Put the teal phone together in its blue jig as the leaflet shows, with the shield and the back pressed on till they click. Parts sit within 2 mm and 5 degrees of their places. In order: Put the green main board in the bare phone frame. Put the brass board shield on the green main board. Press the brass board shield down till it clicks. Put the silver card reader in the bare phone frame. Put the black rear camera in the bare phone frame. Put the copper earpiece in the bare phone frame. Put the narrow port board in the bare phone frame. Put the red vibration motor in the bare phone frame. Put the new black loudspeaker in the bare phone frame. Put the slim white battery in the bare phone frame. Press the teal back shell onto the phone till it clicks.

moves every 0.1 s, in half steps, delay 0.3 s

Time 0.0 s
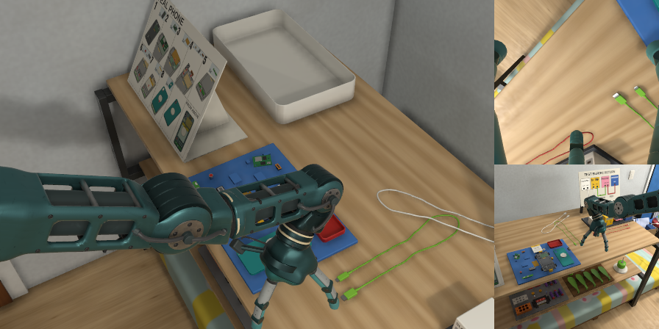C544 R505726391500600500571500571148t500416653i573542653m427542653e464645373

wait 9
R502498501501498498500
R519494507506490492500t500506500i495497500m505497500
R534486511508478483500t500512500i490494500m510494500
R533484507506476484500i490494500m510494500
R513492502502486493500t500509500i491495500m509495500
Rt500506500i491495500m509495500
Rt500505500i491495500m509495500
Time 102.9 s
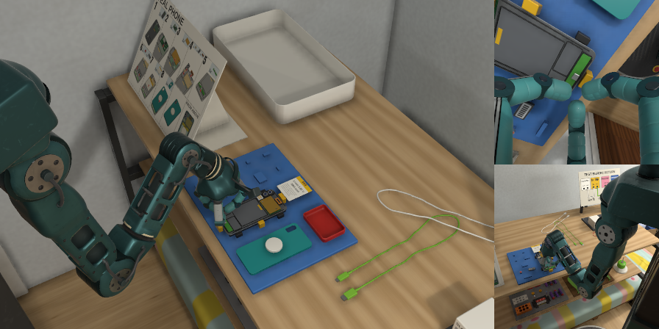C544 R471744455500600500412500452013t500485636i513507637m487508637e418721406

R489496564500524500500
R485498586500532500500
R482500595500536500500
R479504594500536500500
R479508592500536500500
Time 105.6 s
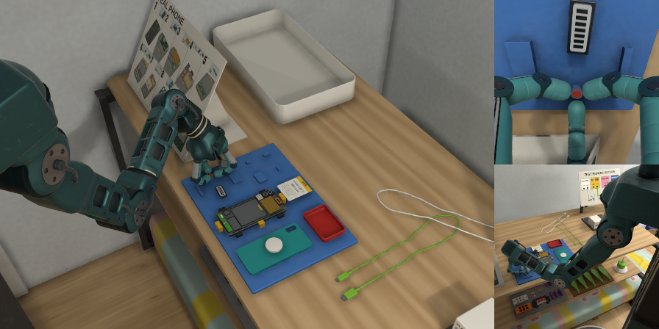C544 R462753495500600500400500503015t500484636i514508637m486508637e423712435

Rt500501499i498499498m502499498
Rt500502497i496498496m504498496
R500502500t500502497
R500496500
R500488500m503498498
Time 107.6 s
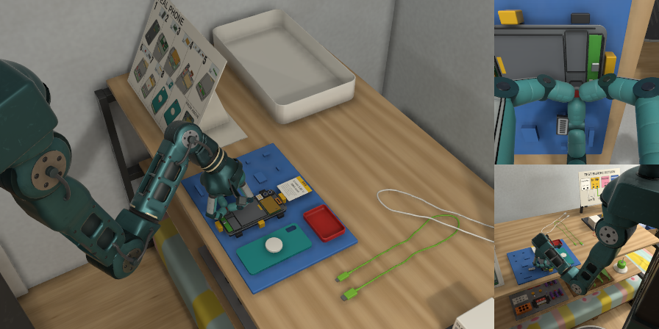C544 R472749463500600500400500503007t500488636i510506637m490506637e421720414

R499506502
R499510502
R498508501
R500504500
R500502500
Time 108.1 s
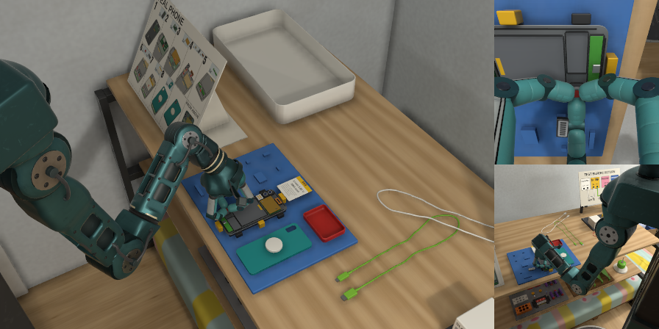C544 R472750463500600500400500503007t500488636i510506637m490506637e421720414

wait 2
Rt500501499i498499499m502499499
Rt500501500i499500500m501500500
Rt500499500i501501500m499501500
Rt500498500i502501500m498501500
Rt500497500i503502500m497502500
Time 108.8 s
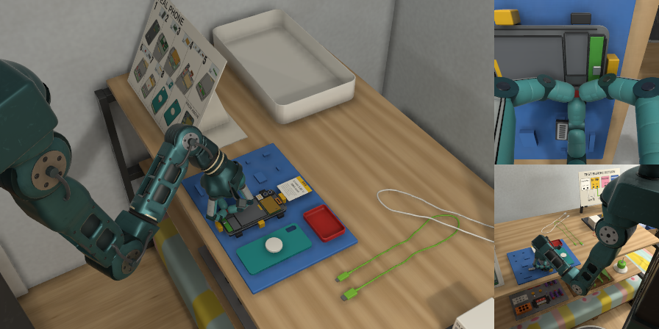C544 R472751463500600500400500503007t500488636i510506637m490506637e421720414

hold
Rt500498500m498501500
hold
R500498500
R500494500
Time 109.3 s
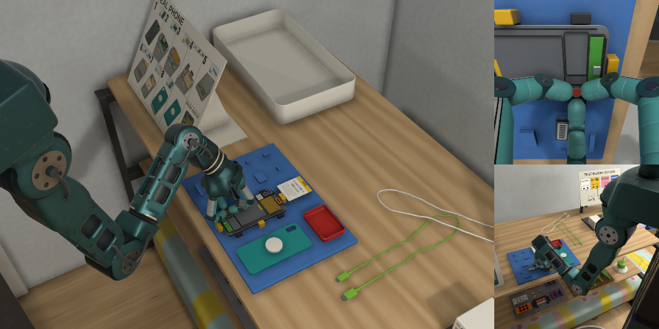C544 R472751463500600500400500503013t500486636i513508637m488507637e421720414

R500484500
R500472500
R500468500
R500472500
R500482500
hold
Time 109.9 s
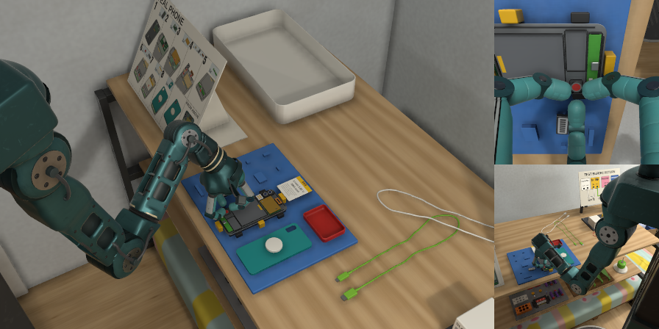C544 R472748463500600500400500503014t500485636i513508637m487508637e422719415

hold
R500500500
hold
R498500509500502500500t500495500i504503500m495503500
R493498527500504500500t500494500i505503500
R488500551500508500500m495503500
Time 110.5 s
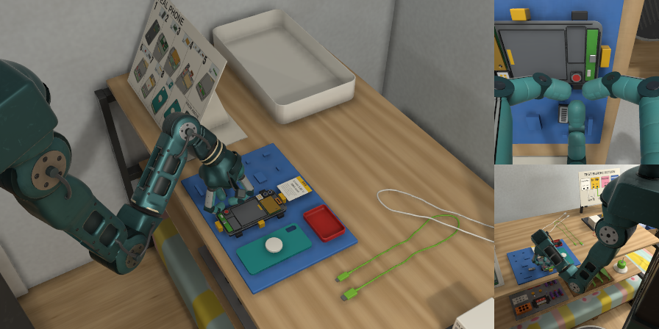C544 R472744463500600500400500503014t500485636i513508637m487508637e423719416

R484504575500512500500
R483508578500512500500
R487510562500508500500
R492508536500506500500
R498502513
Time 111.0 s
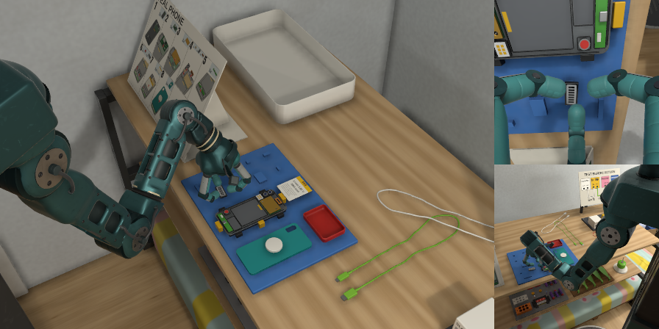C544 R469744476500600500401500510026t500479636i518511637m482511637e424716424

hold
hold
R500514500
R500528500
R500530500
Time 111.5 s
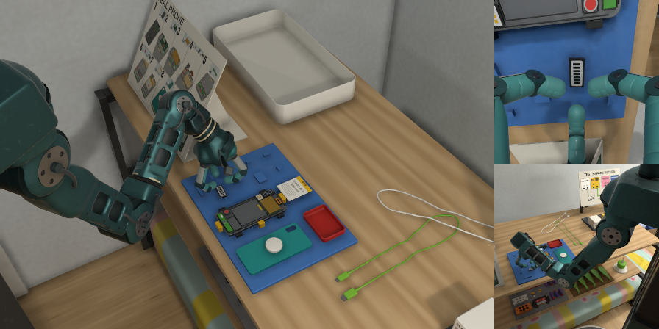C544 R468746483500600500401500514026t500479636i518511637m481511637e425714430

R499524498
R499516498
R500510500
hold
hold
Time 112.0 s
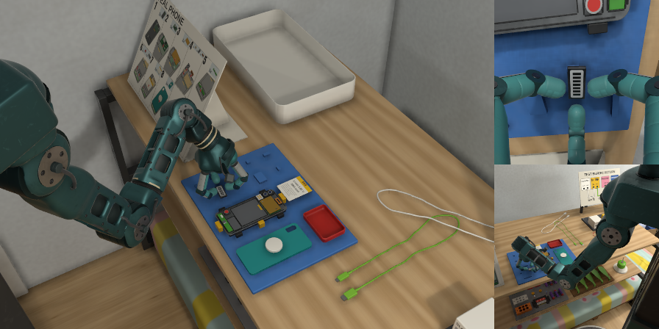C544 R468752482500600499401500514026t500479636i518511637m481511637e424715428

R500500500
hold
Rt500503501i497498500m503498500
Rt500506501i495497500m505497500
Rt500505500
Rt500505500i495497500m505497500
Rt500500499i499499499m505497500
Rt500502498i496498497m502499499
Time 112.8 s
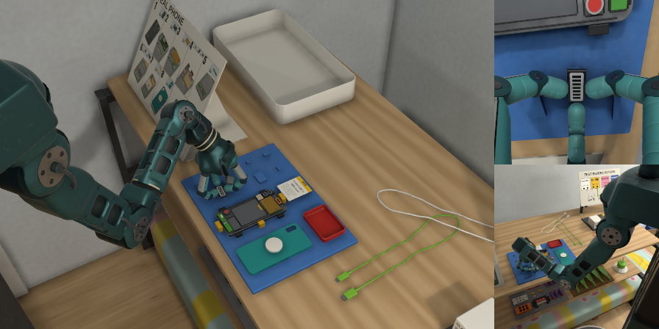C544 R468753483500600500401500514020t500482638i516509637m484509637e424715428

Rt500504496i493496495m504498496
Ri494497496m502499497
R500500500
R500496500
R500492500
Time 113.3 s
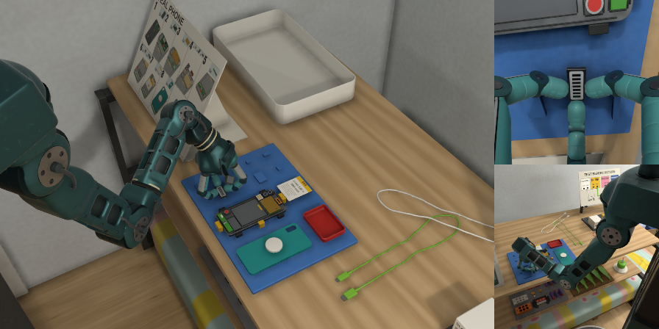C544 R468753483500600500401500514018t500482637i516509638m487507636e424715428

R500486500
R499482498i494496496
R503478489500498500500
R509476474500496500500i494496495
R518482447500494500500i494495495
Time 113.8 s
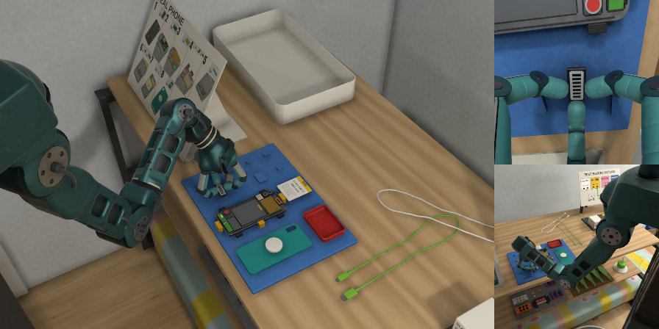C544 R468751482500600500401500514018t500482637i516509638m487507636e424715428

R525490420500492500500
R527496407500490500500
R528500409500490500500
R519512436500492500500i494495495
R510520464i494495495
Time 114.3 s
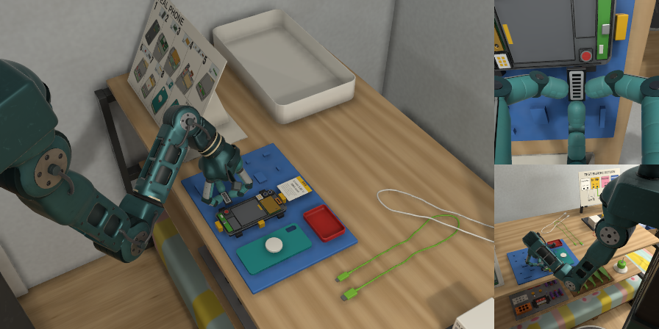C544 R472746469500600500400500508018t500482637i516509638m487507636e424717422

R504518486498498501500i494495495
R501510498i494495495
R500504500i494495496m502498499
Ri494495496
Ri494495496
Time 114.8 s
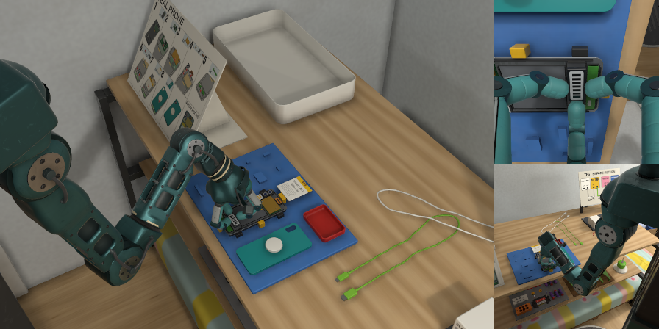C544 R476749457500600500400500503018t500482637i516509638m487507636e421720411

Ri494495495
Ri494495495
R499502502500502500500i494494495
R499504502i494494495
R501504502500502500500i494494495
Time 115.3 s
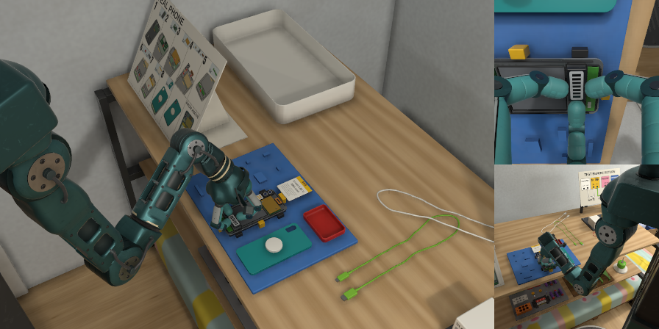C544 R476750457500600500400500503018t500482637i516509638m487507636e421720411

R500506500i494494495
Ri494494495
R500504500i494494495m501499499
Ri494494495m501499499
Ri494494495m501499499
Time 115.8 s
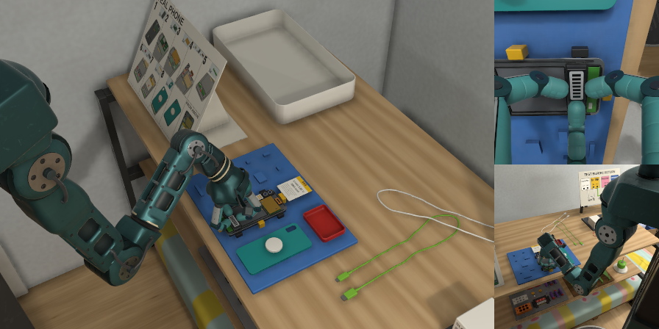C544 R476751457500600500400500504018t500482637i516509638m487507636e421720411

Ri494494495m501499499
Ri494494495m501499499
Rt500503498i496496497
Rt500501499i498498499m500499500
Rt500499500i501500500m499500500
Rt500498500i501501500m499501500
Rt500498500i502501500m498501500
Rt500497500i503502500m495503500
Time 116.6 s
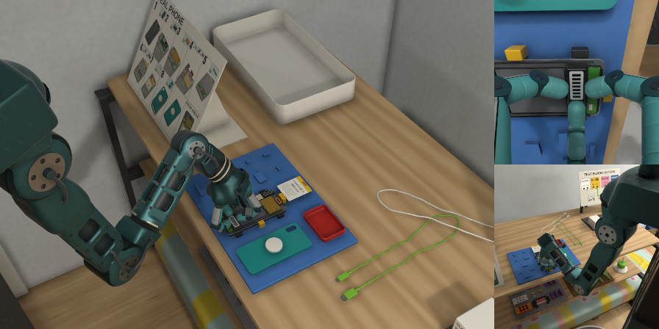C544 R476751457500600500400500504018t500482637i516509638m487507636e421720411

Ri502501499
Rt500499499
hold
R500496500
R500490500
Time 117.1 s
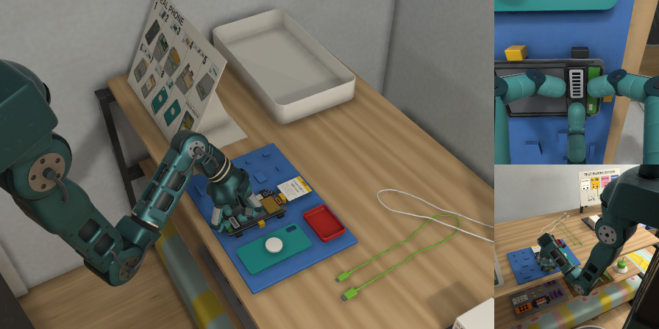C544 R476751457500600500400500504025t500478637i518511637m483510636e421720411

R500478500
R500468500
R500470500
R500478500
R500488500
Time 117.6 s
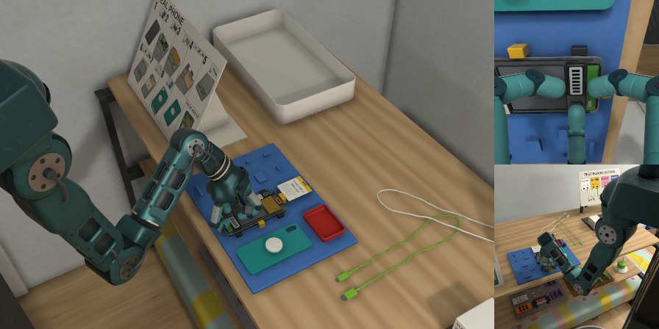C544 R476749457500600500400500504026t500478636i519511637m482510636e422720412

hold
hold
hold
R512498507500496500500t500495500i505503500m495503500
R528494517500490500500t500489501i509505500m490506501
R548492528500484500500t500486506i514508508m486508508
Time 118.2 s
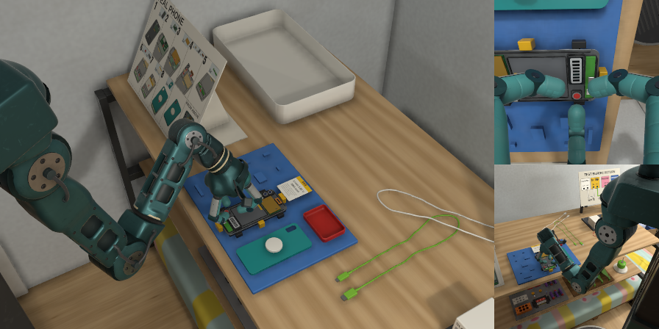C544 R476744457500600500400500504026t500478636i519511637m482510636e423720413

R560492535502480499500t500483514i515509515m484509515
R566492539502478499500t500488513
R566494541500476500500
R568496541499476498500
R567498539501476498500
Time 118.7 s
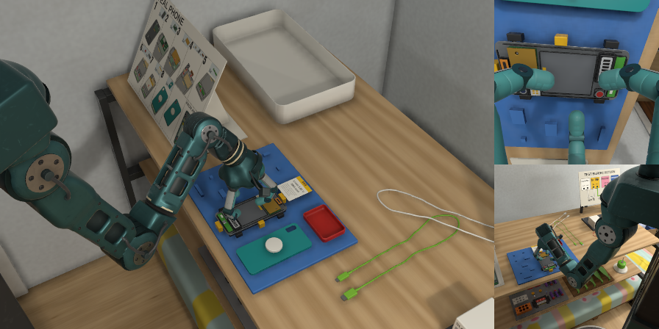C544 R485742463500600500400500494056t500464643i532518644m468518644e429717418

R566500541502476499500
R566502541502476499500
R566506541501476498500
R563508538501476498500
R549506532502480499500
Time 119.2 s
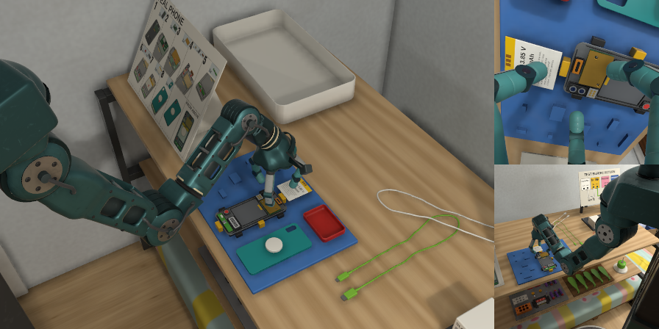C544 R503742474499600499404499471070t500457651i537522652m462522651e442709427

R535504521502486499500
R517502510
hold
R498500501
hold
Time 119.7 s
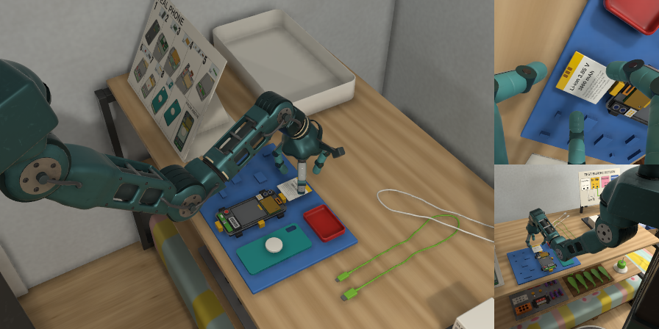C544 R518743483499600499411499454070t500457651i537522652m462522651e453700433

R501502502
R501516502
R500528500
R498528499
R500522500
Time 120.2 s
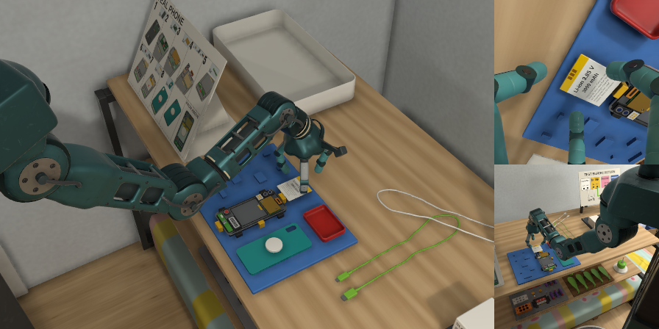C544 R518743483500600500412500453070t500457651i537522652m462522651e454700433

R500516500
R500510500
hold
R500502500
hold
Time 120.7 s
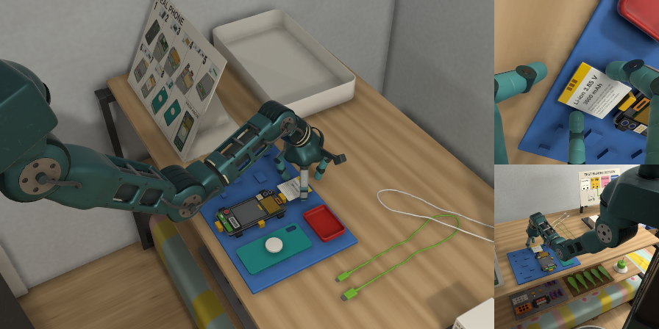C544 R518750483500600500412500453070t500457651i537522652m462522651e453700433

hold
Rt500502496i498499496m503498496
Rt500505493i496498493m505497493
hold
Rt500503497i499500500m501499500
Rt500503502i495497501m505497501
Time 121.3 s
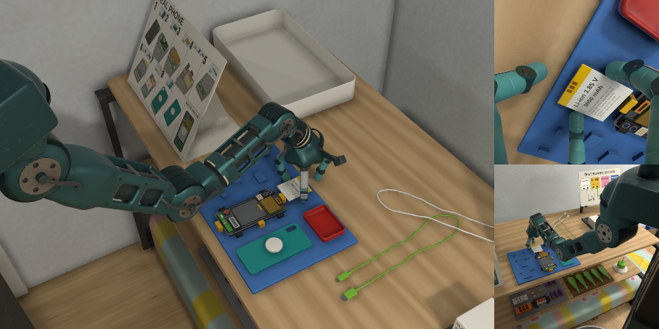C544 R518750483500600500412500453067t500458649i536521650m464521649e453700433

Rt500504501i494496499m506496499
Rt500504499i493496497
hold
Ri493496497m507496497
Rt500501500i492496497m508495497
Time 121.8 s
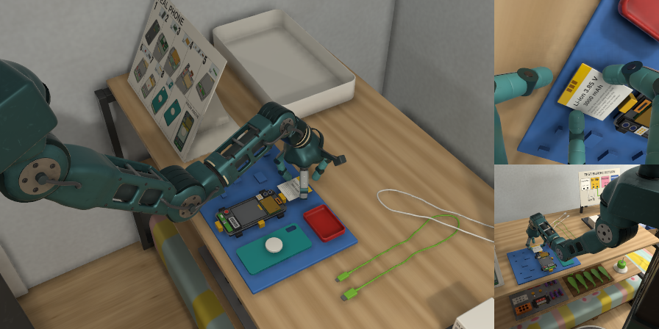C544 R518750483500600500412500453058t500465646i533519647m467519647e453700433

Rt500502500i491495497
Rt500503499i490494496m510494496
Rt500503499i489494496m511494496
Ri488493496m512493495
Rt500502499i487493495m513493495
Rt500502499i486492495m514492494
Rt500503499i485492494m515491494
Rt500503499i484491493m516491493
Rt500503499i483490493m517490493
R500496500
R500492500t500501500i484491493m516491493
R500486500t500499500
R498482499i485491494
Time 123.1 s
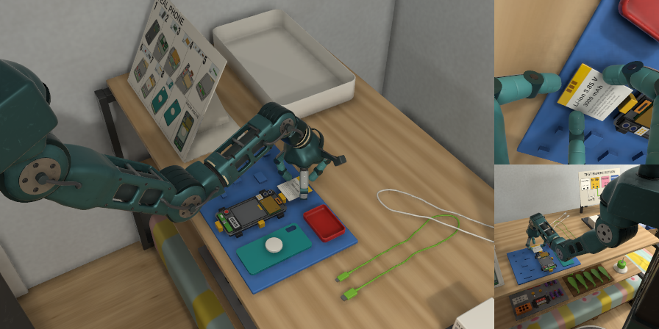C544 R518750483500600500412500453052t500474642i533519646m467519646e453700433

R488476493m515491494
R470474484t500499501i485492494
R441482463t500499501i486492494m514492494
R415490445t500499501
R401496439
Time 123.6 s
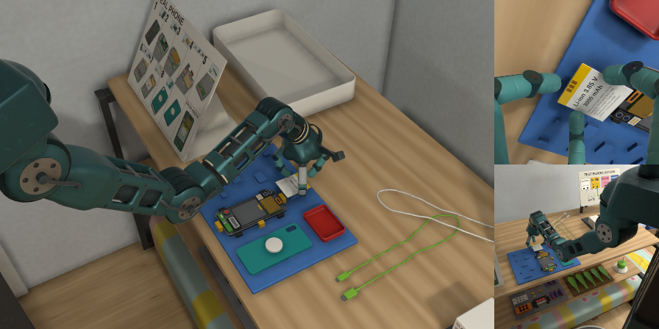C544 R516745482500600500412500453052t500473642i533519646m467519646e452701432

R404500442t500499500i486492495
R429512456
R459522472
R482520489
R495512497t500501500i486492494
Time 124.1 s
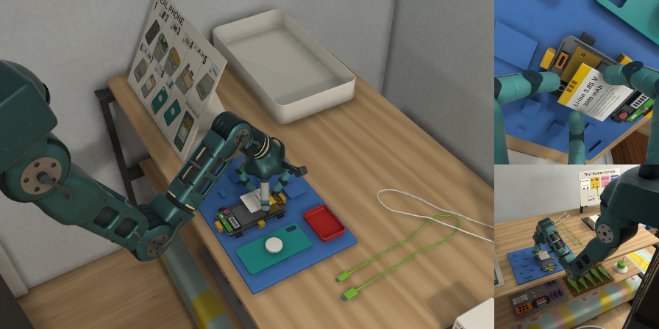C544 R494744468501600501412501453053t500472643i533519646m467519646e436714421

hold
hold
hold
R500504500
R500508500
R500508500
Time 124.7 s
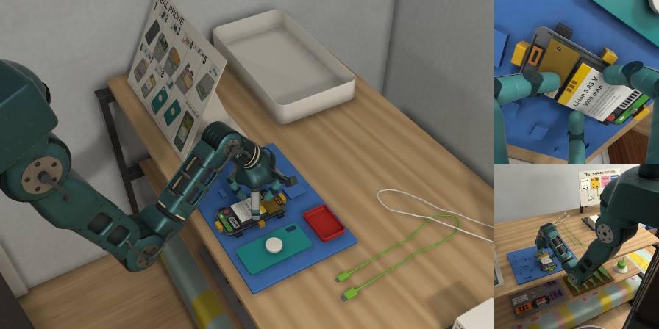C544 R490747466500600500412500453053t500473642i533519646m467519646e431717416

hold
hold
R498500501
hold
R500500500
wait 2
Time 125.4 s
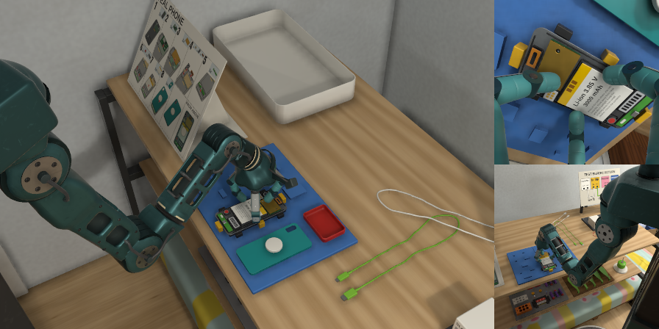C544 R490748466500600500412500453053t500473643i533519646m467519646e431717416

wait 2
R502498499t500498501i487493496m513493496
R502496499t500492505i494497501m506497501
R500496500t500487508i502501505m498501505
R500494500t500485508i506503506m494503506
R500494500t500488506i507504505m493504505
R501496502t500490504i504503502m495503502
R501494502t500492503m499501501
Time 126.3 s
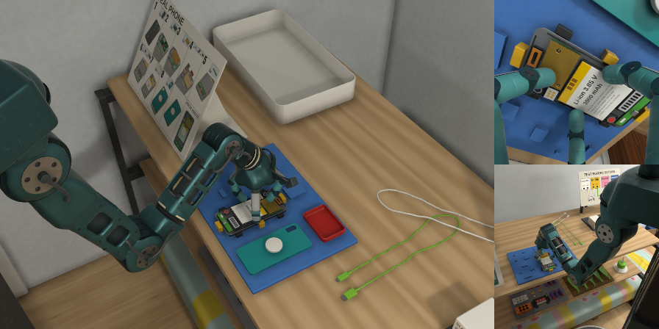C544 R491748466500600500412500453058t500465648i533519649m467519649e431717416

R500490500t500497501i502501500
R499480498t500501500
R500472500t500503499
R500472500
R500480500
